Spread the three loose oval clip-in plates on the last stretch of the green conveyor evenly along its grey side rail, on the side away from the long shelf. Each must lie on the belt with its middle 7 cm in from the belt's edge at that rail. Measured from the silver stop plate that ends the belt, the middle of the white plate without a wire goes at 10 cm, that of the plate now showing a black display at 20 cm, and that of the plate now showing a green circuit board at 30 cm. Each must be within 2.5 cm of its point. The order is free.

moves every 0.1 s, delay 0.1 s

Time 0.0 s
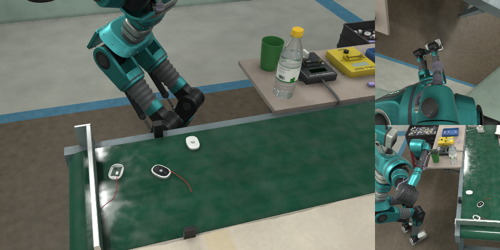C541 R484592477511599500434508426040e414568462

hold
R500504492
R501510479500500501500
R501514466500500502500
R501518459
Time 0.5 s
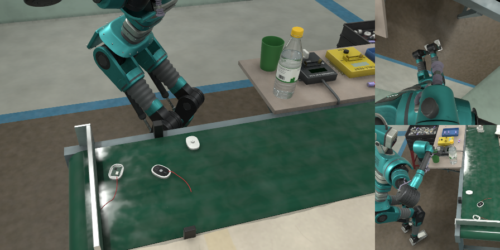C541 R484596469510600501434507426040e414572460

R501520455499500501500
R501520454499500502500
R501521454
R502522454499500501500
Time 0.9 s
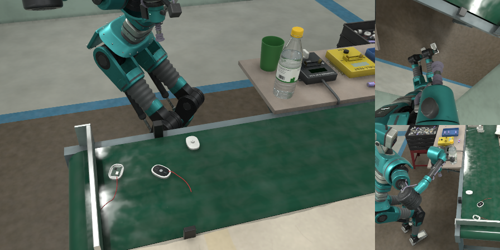C541 R485605448508600501434506425040e414575459

R502522454499500502500
R501522455
R501523456499500501500
R502524456499500501500
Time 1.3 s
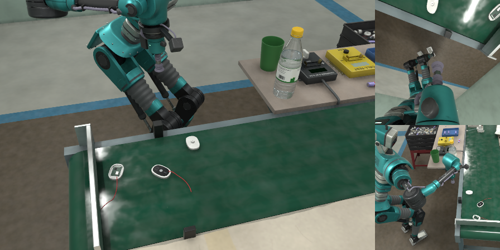C541 R486615428506600501434505425040e419578454

R502526456499500502500
R502527457
R502528458499500501500
R501529459499500501500
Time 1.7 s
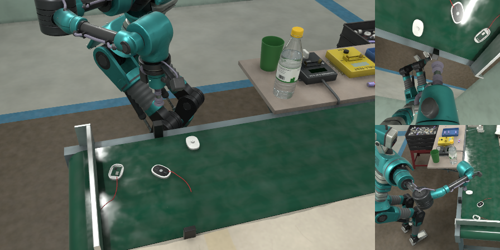C541 R486627409503600501434503425040e427586447

R501530461499500502500
R502529464
R502527470499500501500
R501523477499500501500
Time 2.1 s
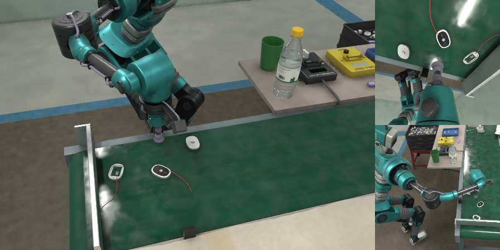C541 R487640394501600501434502425040e437598442

R501515486
R501506494499500501500
hold
hold
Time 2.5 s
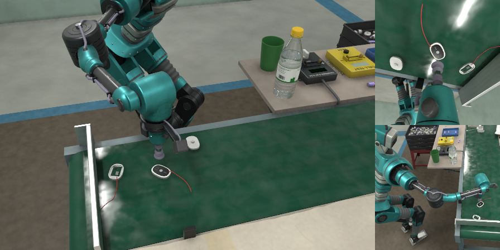C541 R487644390500600501434500425040e440600442

R500501500499500500460
R501510499
R502519497
R502522497
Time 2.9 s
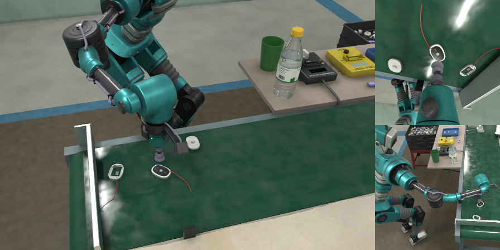C541 R488648389500600500434500425000e441602441

R500521498
R500516499
R500511499
R500507500
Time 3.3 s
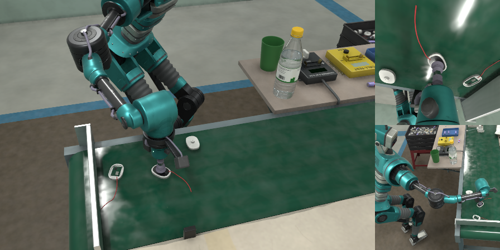C541 R488655388500600500434500425000e442604441

hold
R500498500
R501491501
R502478503
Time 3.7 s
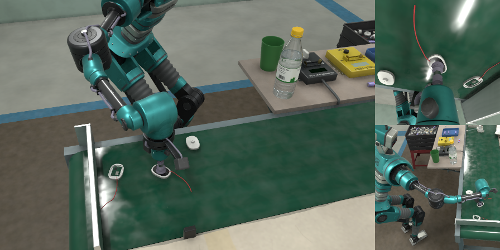C541 R488654389500600500434500425000e442604441

R502471505
R502481504
R501494501
hold
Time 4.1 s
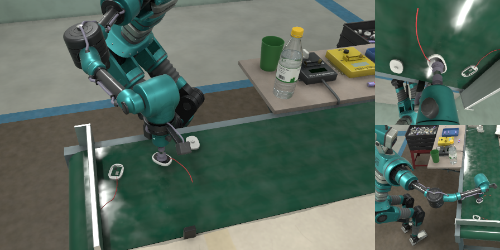C541 R489646390500600500434500425000e441601441

hold
hold
R506497513
R513495526
R515499531
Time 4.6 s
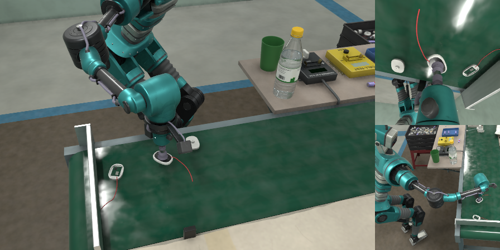C541 R491645394500600499434499425000e439600442

R514507529
R510517520
R505523510
R502521503
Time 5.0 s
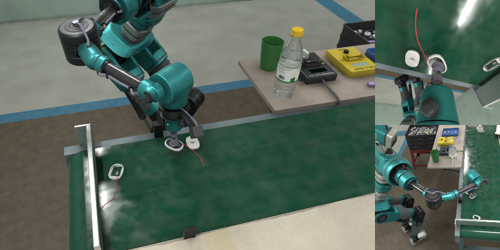C541 R496650405500600500434499425000e437600443

R500515500
R500510500
R500505500500500500530
R500503500
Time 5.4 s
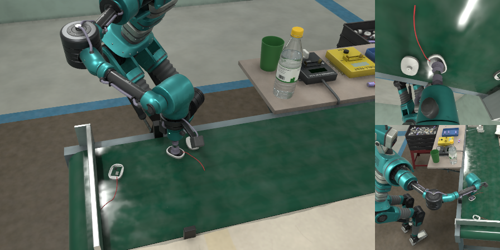C541 R496656405500600500433500425000e438601443

hold
hold
hold
hold
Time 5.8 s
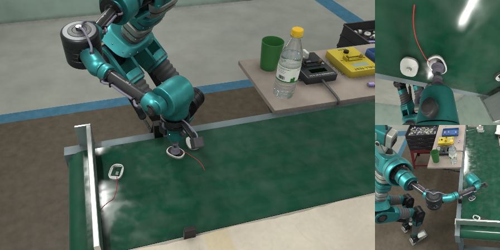C541 R496656405500600500433500425040e438602443

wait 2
R500494500
R500487500
R501478500
R503472502
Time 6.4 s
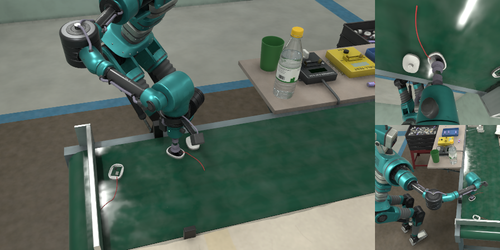C541 R496651405500600500434500425040e437600443

R511477508
R519486514
R524494517e513504496
R523499517e512506497
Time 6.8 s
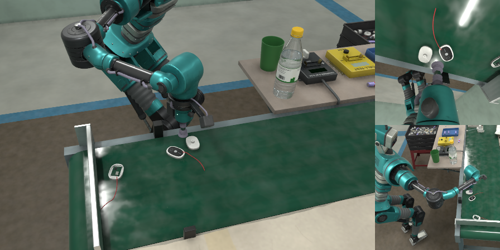C541 R503644410500600500433500425040e441601441

R515500511
hold
hold
hold
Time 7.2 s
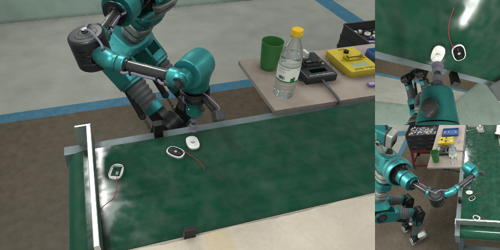C541 R507644413500600500434500425040e443603441

R499509500500500500460
R499518500
R500521499
R500521500
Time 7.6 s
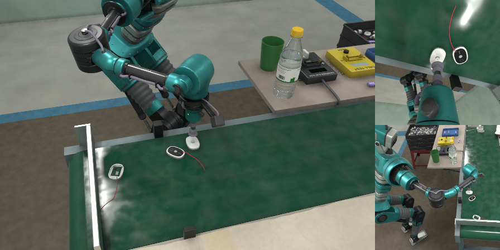C541 R507650413500600500433500425000e443604441

R500516500
R500510500
R500507500
hold
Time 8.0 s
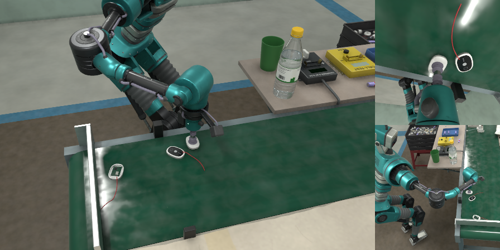C541 R507655413500600500433500425000e443605441

R500498500
R499492500
R497484499
R495482498
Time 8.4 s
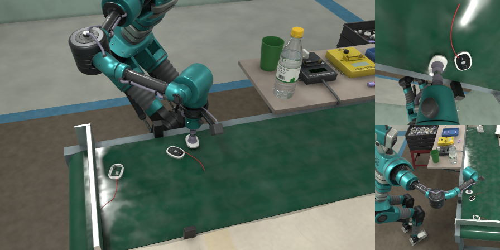C541 R506651413500600500433500425000e442604441

R496488498
hold
hold
hold
R487498494
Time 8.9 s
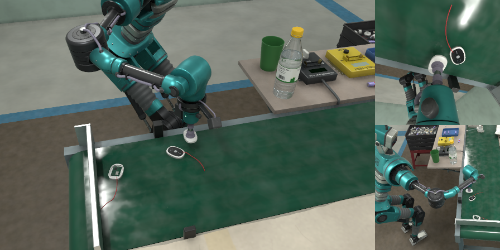C541 R505648412500600500433500425000e442603441

R473495489
R467495487
R467497486
R467499485
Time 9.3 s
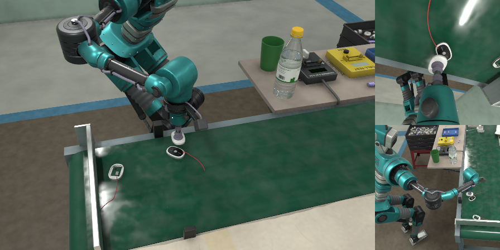C541 R494647408500600500434500425000e433595444

R466500485
R466501485
R468503486
R474510489
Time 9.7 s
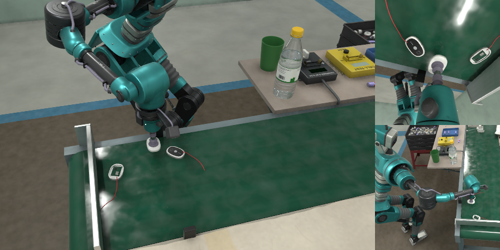C541 R479647401500600500434500425000e427587447

R481517492
R489518496
R496514499
R500509500
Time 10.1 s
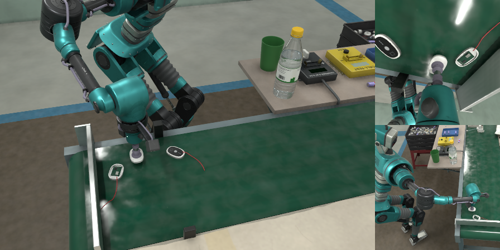C541 R472654398500600500433500425000e427587447

R500505500500500500530
hold
hold
hold
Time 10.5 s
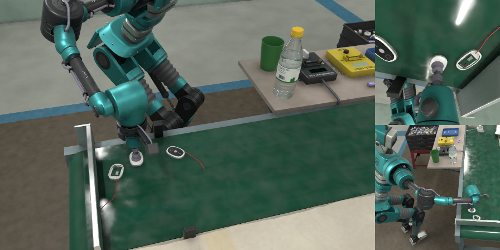C541 R472655398500600500433500425040e427587447

hold
hold
hold
hold
R500494500
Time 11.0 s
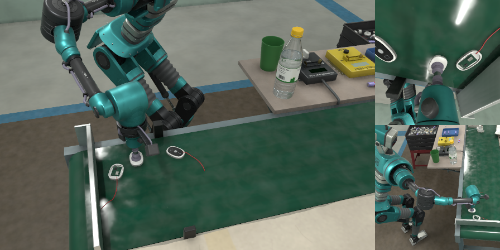C541 R472655398500600500433500425040e427587447

R500487499
R499479498
R495474496
R488480489
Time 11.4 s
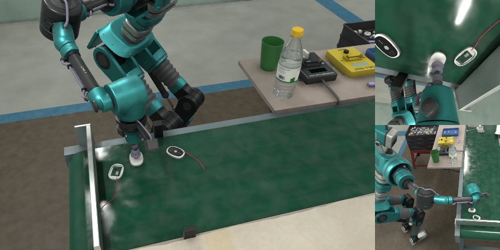C541 R471648397500600500434500425040e426585448

R481490482
R478497479
R479500480
R487501488
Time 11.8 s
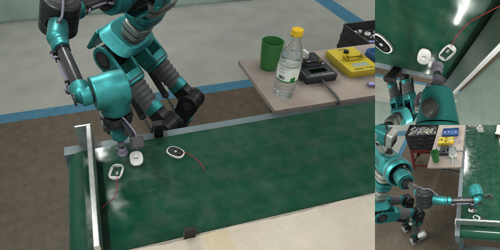C541 R463644390500600500433500425040e426586448

hold
R499500500
hold
R500501500500500500460
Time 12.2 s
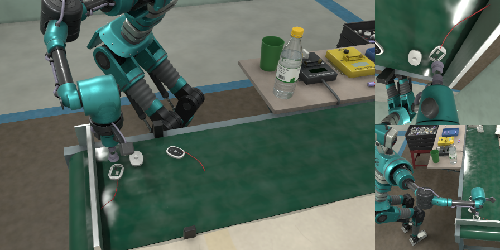C541 R461644388500600500433500425040e427586448

R500509499
R500518499
R500521500
R501520501
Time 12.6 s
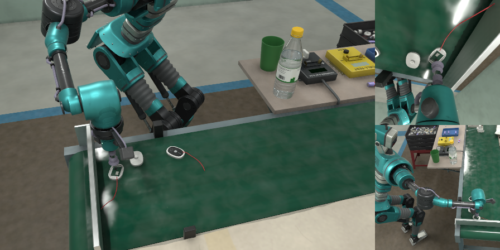C541 R461650387500600500434500425000e428588447

R501515500
R500510500
R499507500
hold
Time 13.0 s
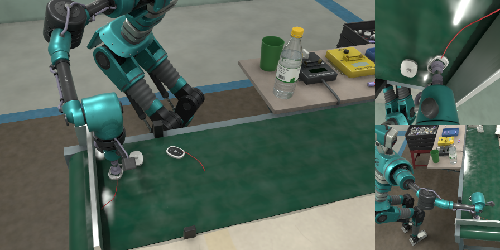C541 R461656388500600500433500425000e428590446

R500498500
R501491500
R503478501
R505471502
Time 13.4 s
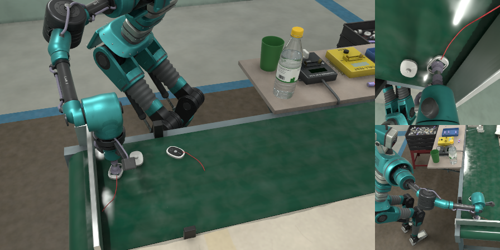C541 R461653388500600500433500425000e428588447

R504480502
hold
hold
hold
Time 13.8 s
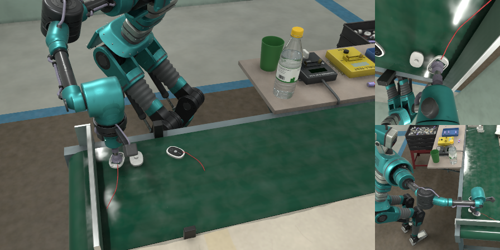C541 R462646388500600500433500425000e427586447

hold
hold
hold
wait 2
R514498505
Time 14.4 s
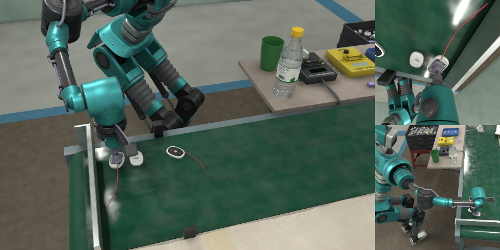C541 R462646388500600500433500425000e427586447

R528495511
R537496515
R542498517
R545499518
